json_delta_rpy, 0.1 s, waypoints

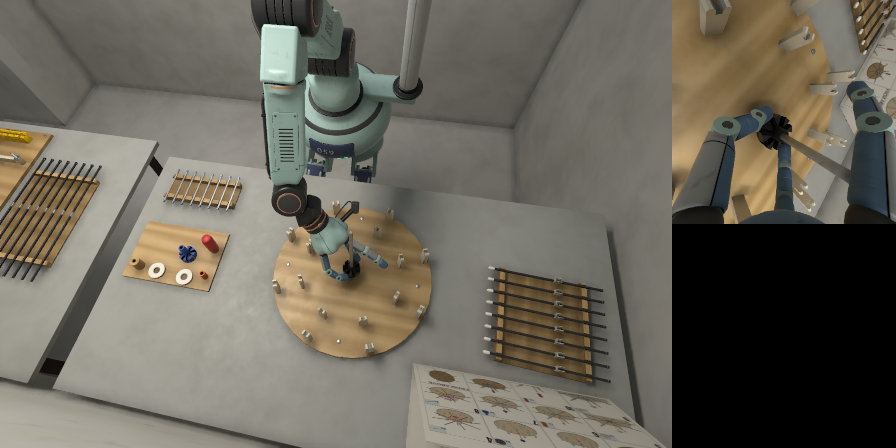R 449 151 77, 21 59 -78, 90 20 39, 82, tips 0 -24 150, 71 41 147, -35 21 147. Base. Camera 790 216 929, -46 -14 -88, -20 98 -5

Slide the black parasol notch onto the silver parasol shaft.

{"arm": {"position": {"x": 0.3, "y": 0.1, "z": 0.2}, "grip": 0.56, "thumb": {"thumb_x": 0.0, "thumb_y": 1.1, "thumb_z": -0.3}, "index": {"index_x": 0.0, "index_y": -0.1, "index_z": 0.1}, "middle": {"middle_x": 1.2, "middle_y": -0.7, "middle_z": 0.0}}, "base": {"forward": -0.6, "left": -0.3, "turn_left": 0.0}}
